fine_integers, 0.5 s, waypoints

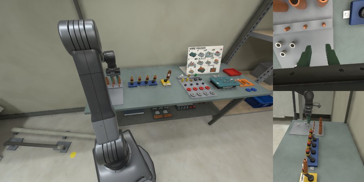R 550 -189 112, 0 0 -100, -40 -92 1, 33. Base. Camera -97 -41 620, 62 -35 -70, -49 -87 0
55015,-18853,11234,30707,-6418,-64,3315,0,0,0

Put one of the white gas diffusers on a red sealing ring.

56762,-8722,4236,31121,-4504,-58,3315,1,8,2
